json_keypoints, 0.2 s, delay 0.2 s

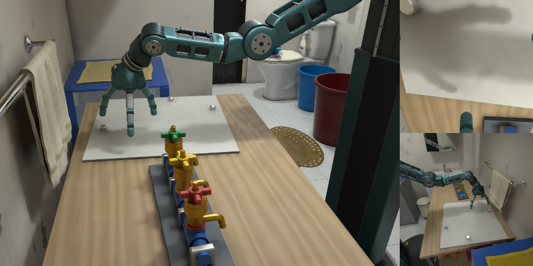R 649 -289 73, 6 -4 -100, -65 76 -7, 148, tips 0 -84 152, 73 42 153, -73 42 153. Base. Camera 968 602 504, -47 -75 -46, -85 53 0
{"arm": {"points": [641.2, -284.6, 192.2, 703.1, -353.1, 78.6, 594.7, -225.6, 66.5], "thumb": [0.0, -84.4, 152.4], "index": [72.8, 42.1, 152.6], "middle": [-73.3, 42.3, 152.8]}, "base": [0.0, 0.0, 0.000]}

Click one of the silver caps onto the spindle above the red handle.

{"arm": {"points": [641.4, -307.1, 182.5, 702.0, -377.7, 69.4, 597.2, -247.3, 56.4], "thumb": [0.0, -83.7, 152.5], "index": [72.1, 41.5, 152.6], "middle": [-73.4, 41.9, 152.9]}}
